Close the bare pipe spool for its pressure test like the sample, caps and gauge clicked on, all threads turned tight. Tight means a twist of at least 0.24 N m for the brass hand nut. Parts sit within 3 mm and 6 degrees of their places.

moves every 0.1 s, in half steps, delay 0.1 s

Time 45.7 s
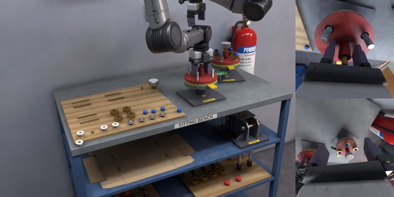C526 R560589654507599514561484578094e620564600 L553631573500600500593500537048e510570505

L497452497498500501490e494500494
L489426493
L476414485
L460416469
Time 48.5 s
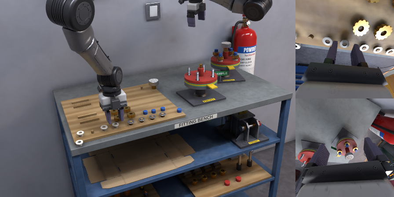C526 R560589654507599514561484578094e620564600 L460649506500600499593500537038e445536461

hold
hold
L502506499
L502514499
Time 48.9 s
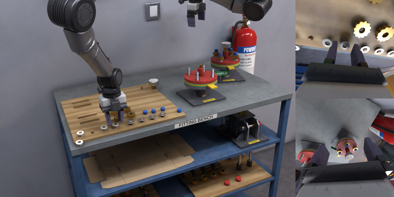C526 R560589654507599514561484578094e620564600 L459650506500600499593500537038e446537461

L500516500
L500512500
L500506500
hold
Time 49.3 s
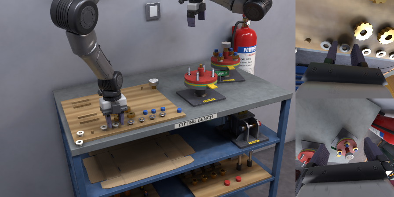C526 R560589654507599514561484578094e620564600 L460653506500600499593500537038e447539462

hold
L500500500502500499480
hold
hold
hold
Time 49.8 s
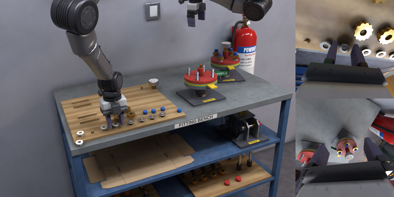C526 R560589654507599514561484578094e620564600 L460653506500600500593500537038e448539462

hold
hold
hold
hold
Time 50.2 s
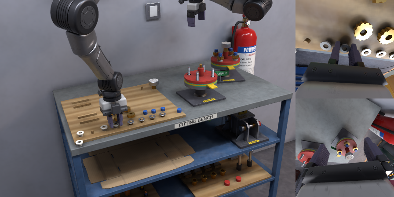C526 R560589654507599514561484578094e620564600 L460653506500600500593500537026e448539462

L500482500
L503462503
L520442516e481472487
L543430534
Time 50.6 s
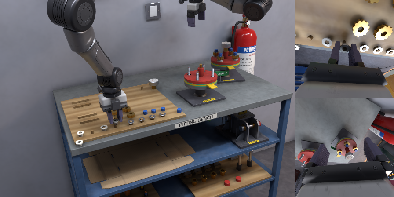C526 R560589654507599514561484578094e620564600 L460648507500600500593500537026e446536461

L561434551
L573448560
L581458566
L584464569
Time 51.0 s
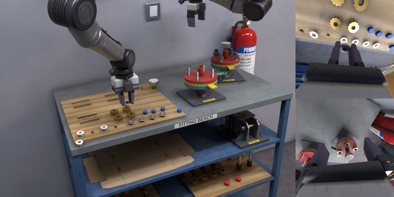C526 R560589654507599514561484578094e620564600 L474634518500600500593500537026e447536460

L584470569
L586474568
L584476569
L586476568e561558545
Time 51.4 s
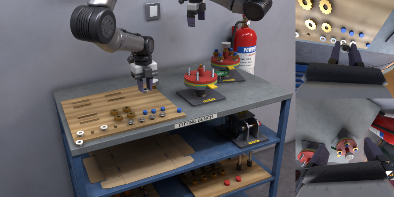C526 R560589654507599514561484578094e620564600 L493628533500600500593500537026e459547464

L584476569
L584476569
L586478568
L586478568
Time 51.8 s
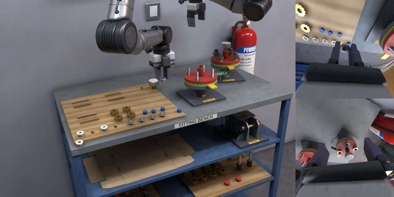C526 R560589654507599514561484578094e620564600 L511623548500600500593500537026e474559474

L584476569
L583478567
L584478569e569526574
L584480569e568520577
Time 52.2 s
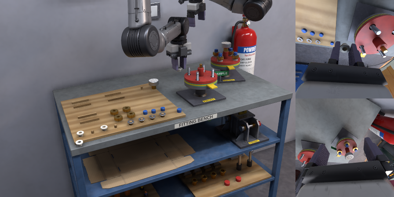C526 R560589654507599514561484578094e620564600 L530618563500600500593500537026e491568488

L587484570e572512577
L588488568
L583496567
L576506563
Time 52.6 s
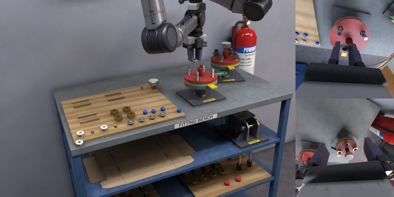C526 R560589654508599514561484578094e620564600 L549615578500600500593500537026e506570505

L552518544
L526526521
L508522506
L503510501
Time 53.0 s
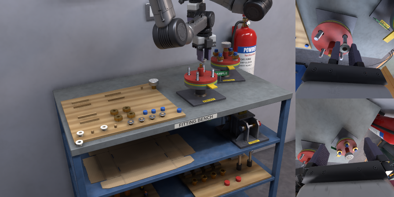C526 R560589654507599514561484578094e620564600 L559619586500600500593500537026e516569516

hold
L499502498
hold
hold
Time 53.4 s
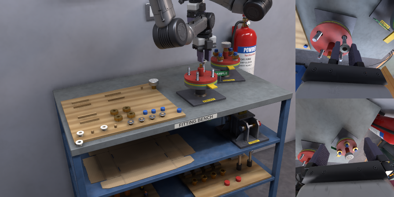C526 R560589654507599514561484578094e620564600 L559620586500600500593500537026e516569516

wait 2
L498502501
L498504501
L500508500
L500510500
L501510502
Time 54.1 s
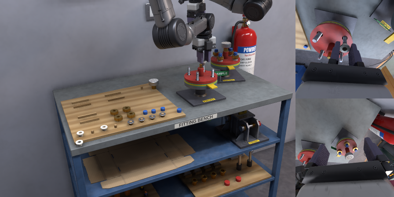C526 R560589654507599514561484578094e620564600 L559621586500600500593500537026e516569516

L500510500
L500510500
L499512498
L500512500
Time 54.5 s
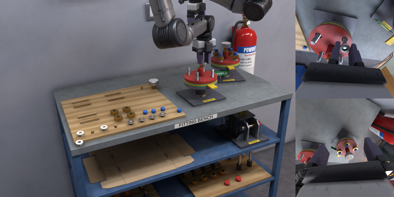C526 R560589654507599514561484578094e620564600 L559623586500600500593500537026e516569517

L500512500
L500510500
L500510500
L500510500
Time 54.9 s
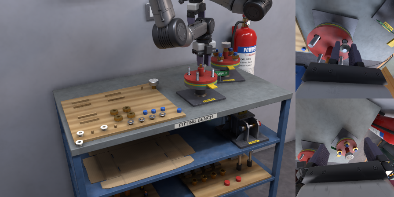C526 R560589654507599514561484578094e620564600 L558626586500600500593500537026e516569517

L500512500
L500512500
L500510500
L500510500
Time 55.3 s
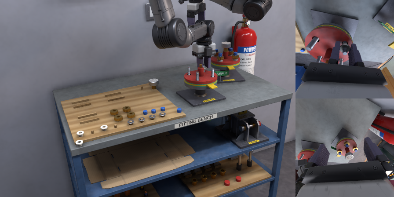C526 R560589654507599514561484578094e620564600 L558628586500600500593500537026e516569517

L500512500
L500512500
L500510500
L500510500
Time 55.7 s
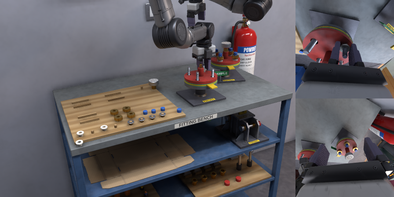C526 R560589654507599514561484578094e620564600 L558631586500600500593500537026e516569518

L500510500
L500508500
hold
hold
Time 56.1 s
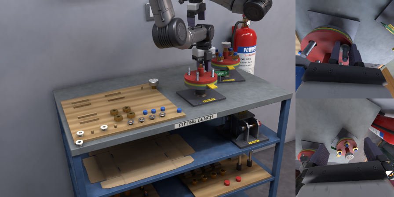C526 R560589654507599514561484578094e620564600 L558632586500600500593500537026e516569518

L500502500500500500510
hold
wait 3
L500500500
L500492500
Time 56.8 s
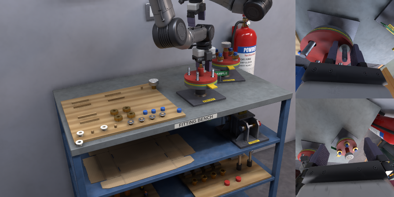C526 R560589654507599514561484578094e620564600 L559633586500600500593500537036e516569518

L500476500e494502500
L497452497
L490424495
L477418480498500501503
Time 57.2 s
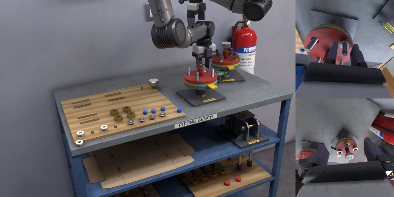C526 R560589654507599514561484578094e620564600 L558627586500600500593500537036e515570517

L454436463
L430466447
L418498437
L415518434500500500500
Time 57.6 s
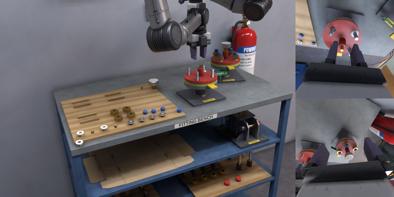C526 R560589654507599514561484578094e620564600 L549613579500600500593500537036e509570508

L415526434e422492429
L413526434e421486434
L413524436e423480433
L415524434
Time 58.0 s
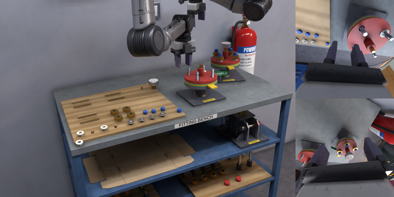C526 R560589654507599514561484578094e620564600 L533617566500600500593500537039e493569492

L415524435
L415524435
L415524435
L415524434
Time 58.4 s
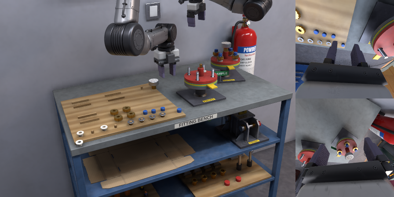C526 R560589654507599514561484578094e620564600 L512623550500600500593500537039e477562478

L415524435
L415524435e429446458
L415524434e429444465
L415524434
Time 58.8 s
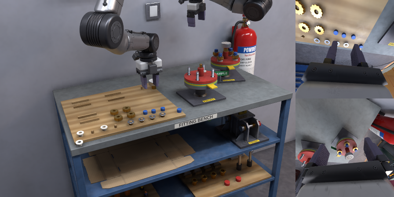C526 R560589654507599514561484578094e620564600 L493628536500600500593500537039e462551467

L415524435
L415524435
L415524434
L415524434
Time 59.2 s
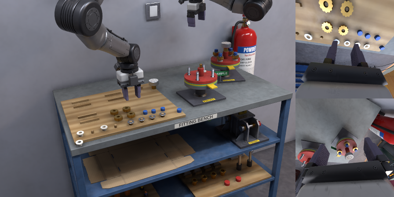C526 R560589654507599514561484578094e620564600 L474634522500600500593500537039e449539461

L417524435
L420532438
L429548446
L449554460
